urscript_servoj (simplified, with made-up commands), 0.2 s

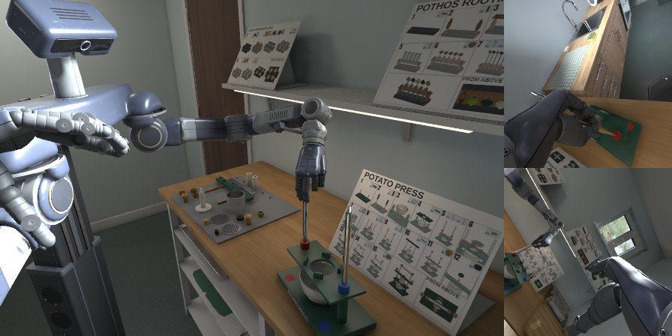R joints 81 70 -5 102 118 -102 -34, 322 -361 538, 67 23 -71, 36 73 58, 96, tips 15 -12 123, 21 106 124, 4 106 125, -13 107 122, -28 104 102. L joints 35 84 -70 61 110 -92 -68, 547 151 281, 0 0 -100, 12 99 0, 0, tips 22 -38 124, 24 -50 124, 6 -56 126, -10 -42 56, -22 -41 51. Torso joints 708. Base. Camera 568 -630 675, -19 91 -37, 98 18 -6
right: servoj([1.4171, 1.2248, -0.0885, 1.7792, 2.0524, -1.7817, -0.5979])
right: rq_move(0)
right: set_thumb([0.015, -0.012, 0.123])
right: set_index([0.021, 0.106, 0.124])
right: set_middle([0.004, 0.106, 0.125])
right: set_ring([-0.013, 0.107, 0.122])
right: set_little([-0.028, 0.104, 0.102])
left: servoj([0.6045, 1.4670, -1.2213, 1.0580, 1.9194, -1.6052, -1.1953])
left: rq_move(255)
left: set_thumb([0.022, -0.038, 0.124])
left: set_index([0.024, -0.050, 0.124])
left: set_middle([0.006, -0.056, 0.126])
left: set_ring([-0.010, -0.042, 0.056])
left: set_little([-0.022, -0.041, 0.051])
set_torso([0.708])
set_base([0.000, 0.000, 0.0000])

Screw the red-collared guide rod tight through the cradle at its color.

right: servoj([1.4166, 1.2276, -0.0887, 1.7751, 2.0524, -1.7819, -0.5984])
left: servoj([0.7504, 1.4575, -1.2669, 1.3293, 1.7898, -1.3319, -0.6823])
left: rq_move(247)
left: set_thumb([0.021, -0.036, 0.124])
left: set_index([0.024, -0.053, 0.124])
left: set_middle([0.006, -0.059, 0.126])
left: set_ring([-0.010, -0.041, 0.057])
left: set_little([-0.021, -0.041, 0.052])
set_torso([0.707])
set_base([0.000, 0.000, -0.0007])
